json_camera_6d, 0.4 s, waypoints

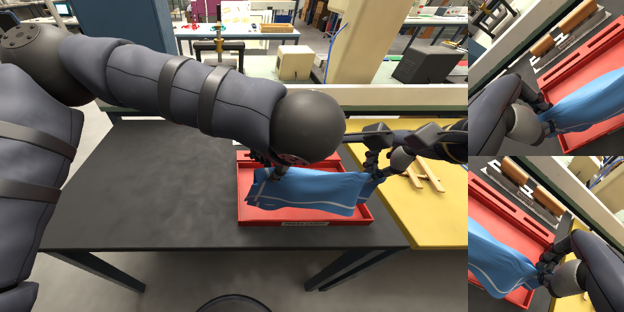R 309 36 391, 0 71 71, -1 -71 71, 0, tips 15 42 122, 24 54 125, 6 59 123, -10 43 56, -22 42 51. L 84 36 391, 0 71 71, 0 71 -71, 0, tips 16 -34 123, 24 -47 125, 5 -49 123, -10 -43 56, -22 -42 51. Base. Head 0 45. Camera 497, 0 -71 -71
{"right": {"position": [0.309, 0.036, 0.391], "rotation": [-1.000, 0.007, -0.009, -0.011, -0.706, 0.708], "gripper": 0.000, "thumb": [0.015, 0.042, 0.122], "index": [0.024, 0.054, 0.125], "middle": [0.006, 0.059, 0.123], "ring": [-0.010, 0.043, 0.056], "little": [-0.022, 0.042, 0.051]}, "left": {"position": [0.084, 0.036, 0.391], "rotation": [1.000, -0.003, 0.002, 0.004, 0.706, -0.708], "gripper": 0.000, "thumb": [0.016, -0.034, 0.123], "index": [0.024, -0.047, 0.125], "middle": [0.005, -0.049, 0.123], "ring": [-0.010, -0.043, 0.056], "little": [-0.022, -0.042, 0.051]}, "base": [0.000, 0.000, 0.000], "head": [0.001, 0.784]}

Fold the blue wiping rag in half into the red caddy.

{"right": {"position": [0.309, 0.056, 0.436], "rotation": [-1.000, 0.003, -0.004, -0.005, -0.705, 0.709], "gripper": 0.000, "thumb": [0.016, 0.050, 0.119], "index": [0.022, 0.047, 0.122], "middle": [0.005, 0.060, 0.123], "ring": [-0.010, 0.043, 0.057], "little": [-0.022, 0.042, 0.051]}, "left": {"position": [0.083, 0.056, 0.435], "rotation": [1.000, -0.003, 0.002, 0.004, 0.701, -0.713], "gripper": 0.000, "thumb": [0.017, -0.043, 0.120], "index": [0.021, -0.040, 0.122], "middle": [0.006, -0.048, 0.122], "ring": [-0.010, -0.043, 0.056], "little": [-0.021, -0.041, 0.052]}, "base": [0.000, 0.000, 0.000], "head": [0.002, 0.786]}
